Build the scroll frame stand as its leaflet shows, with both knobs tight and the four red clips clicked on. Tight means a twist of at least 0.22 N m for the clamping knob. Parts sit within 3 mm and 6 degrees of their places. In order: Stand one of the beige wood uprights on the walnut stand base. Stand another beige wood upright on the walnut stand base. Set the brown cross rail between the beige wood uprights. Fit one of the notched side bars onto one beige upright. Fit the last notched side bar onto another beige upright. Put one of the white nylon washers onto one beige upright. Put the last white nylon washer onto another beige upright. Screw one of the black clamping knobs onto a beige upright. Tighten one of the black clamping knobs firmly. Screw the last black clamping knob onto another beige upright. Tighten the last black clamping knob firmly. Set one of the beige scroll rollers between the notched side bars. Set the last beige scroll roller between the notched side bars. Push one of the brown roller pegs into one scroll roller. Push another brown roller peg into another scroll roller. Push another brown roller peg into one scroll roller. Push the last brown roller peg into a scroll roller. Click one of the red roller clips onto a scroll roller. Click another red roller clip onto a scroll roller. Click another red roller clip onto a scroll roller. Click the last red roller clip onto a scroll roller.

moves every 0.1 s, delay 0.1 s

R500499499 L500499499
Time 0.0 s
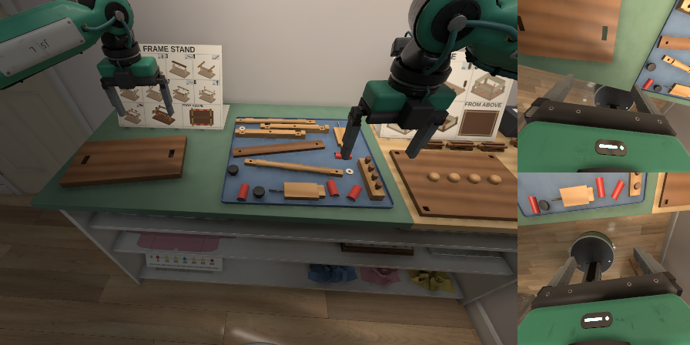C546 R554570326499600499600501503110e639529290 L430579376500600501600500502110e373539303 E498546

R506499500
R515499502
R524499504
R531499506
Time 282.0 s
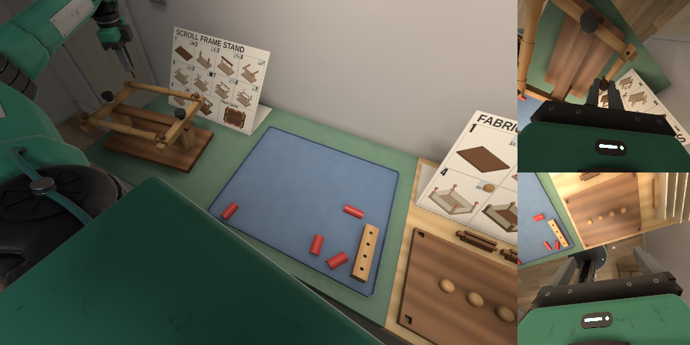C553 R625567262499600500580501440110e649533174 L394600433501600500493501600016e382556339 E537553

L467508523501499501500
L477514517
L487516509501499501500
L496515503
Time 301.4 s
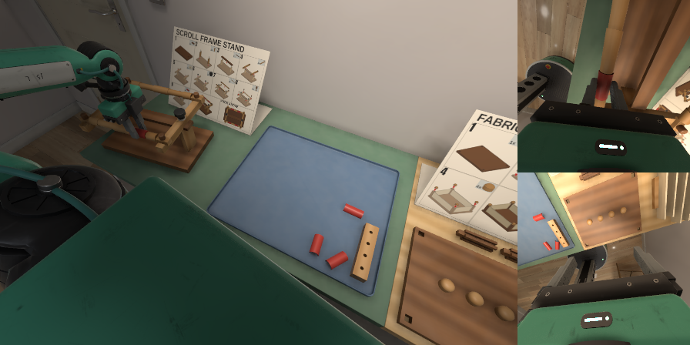C553 R625566263499600500580501440110e649533175 L411620377501600500533500594025e359541303 E537553

hold
hold
hold
hold
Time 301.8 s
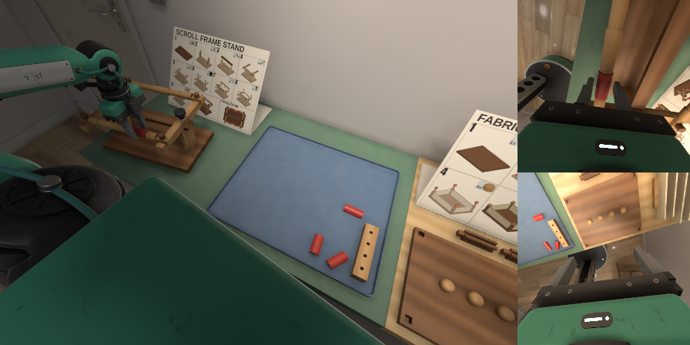C553 R625566262499600500580501440110e649533175 L412620377501600500533499594037e359541303 E537553

hold
hold
L500499498
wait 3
L500489498
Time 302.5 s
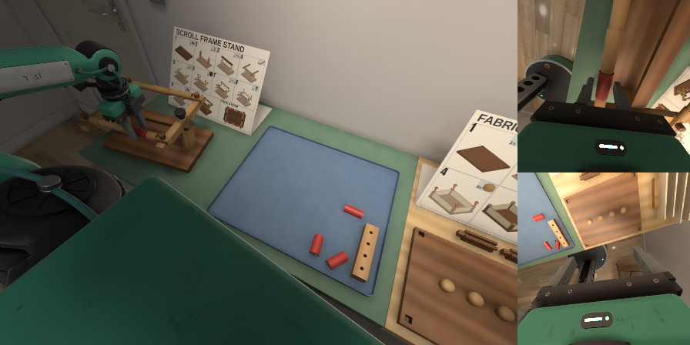C553 R625566262499600500580501440110e649533175 L412620377502600500533499594037e359541302 E537553

L501477498500501500504
L507469497e499502498
L516469494500501500500e500505502
L531481490500502500500e502506509
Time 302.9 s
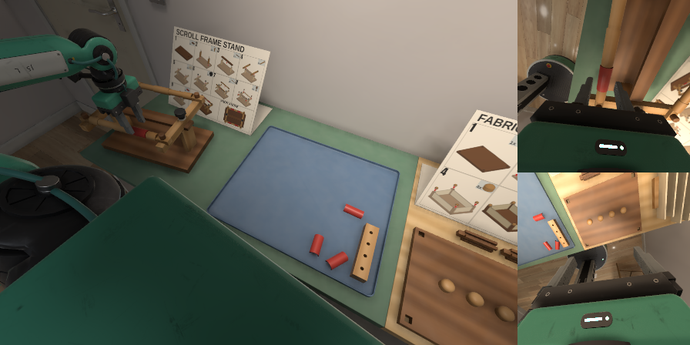C553 R625566262499600500580501440110e649533175 L413612376502600500534499594041e359541301 E537553

L544495487e506507519
L550500485500501500500
L551501485500502500500
L551501484
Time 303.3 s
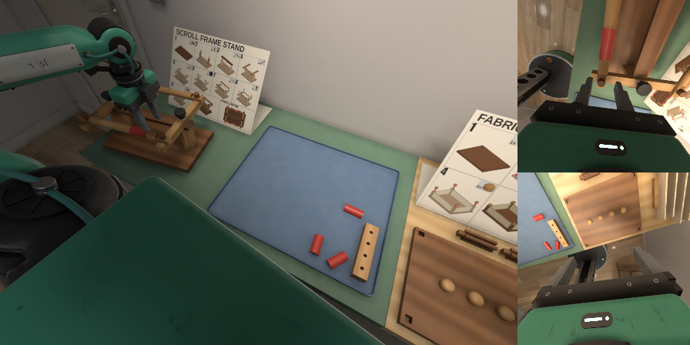C553 R625566262499600500580501440110e649533175 L430607371501600501536499593041e361544308 E537553

L551501484499502500500
L551501484
L551502484500502500500
L551503484
